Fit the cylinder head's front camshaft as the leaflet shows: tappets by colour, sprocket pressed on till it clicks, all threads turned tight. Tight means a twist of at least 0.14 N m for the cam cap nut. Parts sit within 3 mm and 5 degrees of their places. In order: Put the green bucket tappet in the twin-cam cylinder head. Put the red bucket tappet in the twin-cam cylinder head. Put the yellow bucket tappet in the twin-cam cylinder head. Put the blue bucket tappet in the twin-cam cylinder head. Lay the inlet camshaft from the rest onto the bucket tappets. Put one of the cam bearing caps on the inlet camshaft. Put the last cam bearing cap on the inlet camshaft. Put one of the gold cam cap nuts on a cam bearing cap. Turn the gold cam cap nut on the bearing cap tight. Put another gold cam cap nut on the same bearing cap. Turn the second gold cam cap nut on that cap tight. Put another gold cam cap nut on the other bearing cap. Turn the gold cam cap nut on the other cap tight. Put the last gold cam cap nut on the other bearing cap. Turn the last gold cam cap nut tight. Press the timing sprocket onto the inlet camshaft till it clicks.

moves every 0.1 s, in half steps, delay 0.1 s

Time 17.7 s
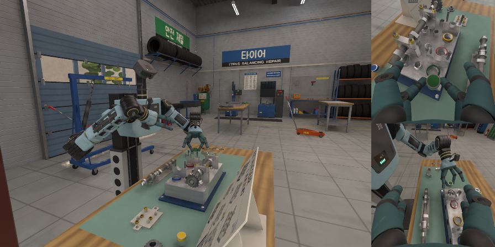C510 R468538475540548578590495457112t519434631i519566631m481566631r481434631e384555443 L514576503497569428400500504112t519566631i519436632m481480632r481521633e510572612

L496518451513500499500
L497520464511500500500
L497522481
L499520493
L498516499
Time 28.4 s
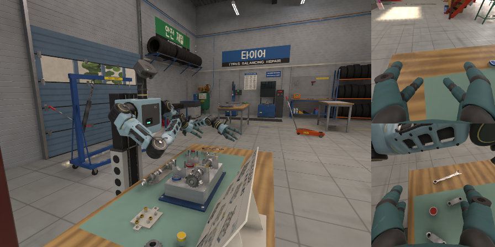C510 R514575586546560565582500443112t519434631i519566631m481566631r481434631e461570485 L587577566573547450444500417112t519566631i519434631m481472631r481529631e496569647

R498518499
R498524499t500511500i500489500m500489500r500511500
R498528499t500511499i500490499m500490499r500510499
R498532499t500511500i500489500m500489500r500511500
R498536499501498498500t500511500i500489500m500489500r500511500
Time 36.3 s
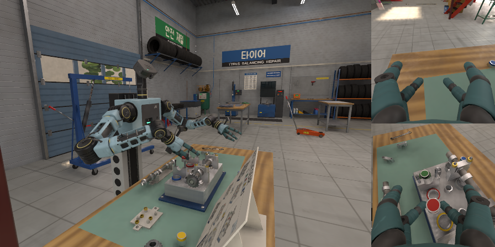C510 R500575474553568550569500427112t519434631i519566632m481520632r481480632e397558440 L587577566573547450444500417112t519566631i519434631m481472631r481529631e496569647

hold
hold
R499498502
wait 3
R513506516496500505500
R529512529492500510500
R538518539489500511500
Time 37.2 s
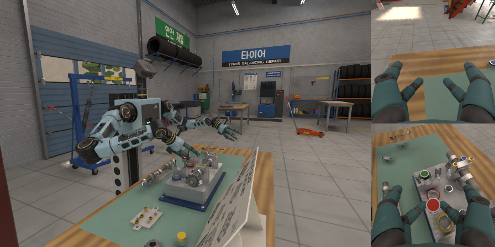C510 R501576475552569550569500427112t519434631i519566632m481520632r481480632e398558440 L587577566573547450444500417112t519566631i519434631m481472631r481529631e496569647

R539520538487500510500 L499500502
R526522530491500507500
R515522517494500504500
R505520509
R501516503
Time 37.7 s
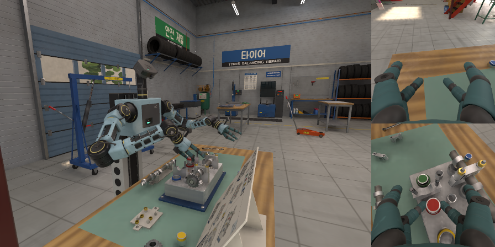C510 R507581481548576545569500427112t519434631i519566632m481520632r481480632e409562441 L587577566573547450444500417112t519566631i519434631m481472631r481529631e495569647

R499512502
R499508502501500498500
R499504502507500494500
R497504501512500487500
R493504497516500483500
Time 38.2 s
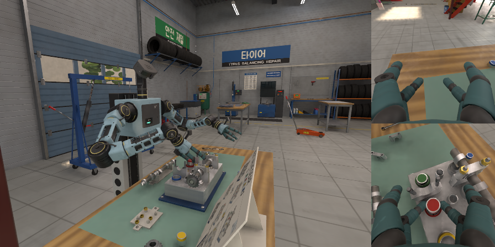C510 R508583482549574546569500427112t519434631i519566632m481520632r481480632e409563442 L587577566573547450444500417112t519566631i519434631m481472631r481529631e495569647

R492506494517500481500
R490508494516500483500
R492510494512500487500
R495510496
R496508498
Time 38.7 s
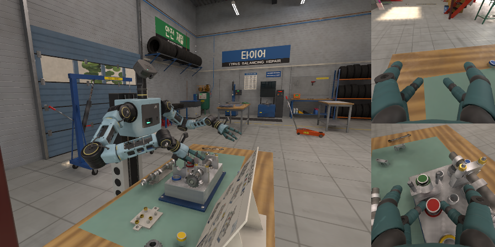C510 R507584481556563554569500428112t519434631i519566632m481520632r481480632e401565444 L587577566573547450444500417112t519566631i519434631m481472631r481529631e495569647

R497506501501500498500
hold
hold
hold
Rm500508500r500492500
Rm500514500r500485500
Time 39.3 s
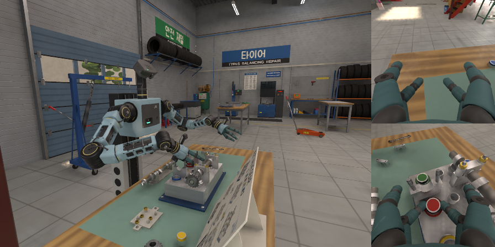C510 R507585481557562554569500428112t519434631i519566632m481520632r481480632e400565444 L587577566573547450444500417112t519566631i519434631m481472631r481529631e495569647

Rm500516499r500484499
Ri500500499
Rm500501500r500499500
Rm500495500r500505500
hold
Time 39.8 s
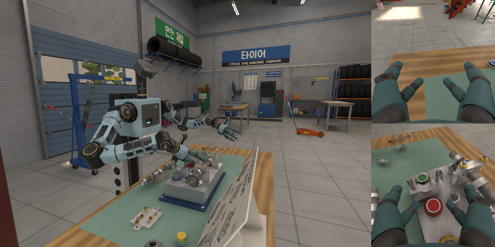C510 R507585481557562554569500428112t519434631i519565631m481535631r481465631e400565444 L587577566573547450444500417112t519566631i519434631m481472631r481529631e495569647

Rr500505500
hold
hold
R498476499m500499500
R497450497500502500500
